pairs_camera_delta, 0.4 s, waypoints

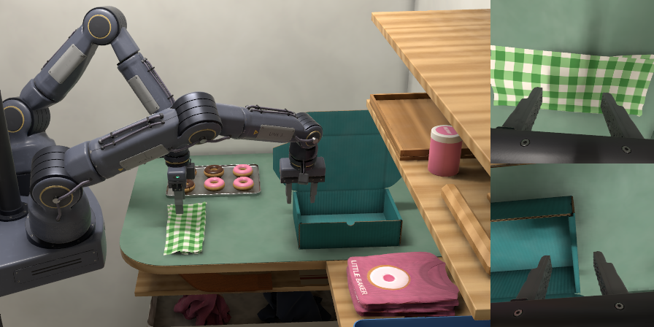R 144 89 1783, 1 76 65, -100 3 -2, 50. L -178 107 1882, 2 90 44, -3 -44 90, 70. Base. Camera 1000, -2 -90 -44

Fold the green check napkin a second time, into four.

R: position x=+1 y=+0 z=+0 rotation rx=+0.0 ry=+0.1 rz=+0.0 | L: position x=+16 y=+63 z=+32 rotation rx=+0.0 ry=-0.4 rz=-0.2 | base forward=+0 left=+0 turn_left=+0.0
